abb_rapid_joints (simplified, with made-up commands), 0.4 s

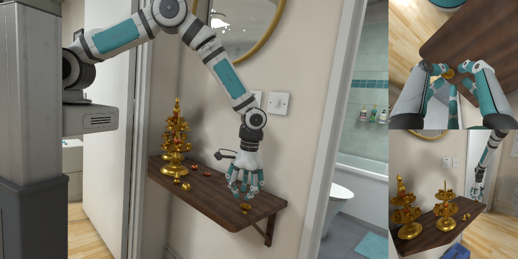R joints 62 51 90 1 40 -39, 335 -514 68, 1 2 -100, 91 -41 0, 41, tips 0 -29 147, 27 -9 146, 17 23 147, -17 23 147, -27 -9 146. Torso joints 732. Base. Camera -397 -694 384, 87 46 -16, 48 -87 9
MoveAbsJ [62.2,51.2,89.9,1.1,39.6,-38.7], v10, fine, tool0;
g_MoveTo 41.1;
Set_thumb [0.0,-28.7,146.6];
Set_index [27.2,-8.9,146.2];
Set_middle [16.6,23.4,146.6];
Set_ring [-16.6,22.9,146.9];
Set_little [-26.9,-8.8,146.3];
Set_torso [732.0];
Set_base [0.0,0.0,0.0];

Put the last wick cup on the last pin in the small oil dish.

MoveAbsJ [63.3,55.0,86.1,0.6,38.9,-39.3], v80, fine, tool0;
Set_thumb [0.0,-28.3,146.6];
Set_index [26.8,-8.9,146.1];
Set_middle [16.6,23.5,146.5];
Set_ring [-16.8,23.3,146.1];
Set_little [-27.3,-8.7,146.3];
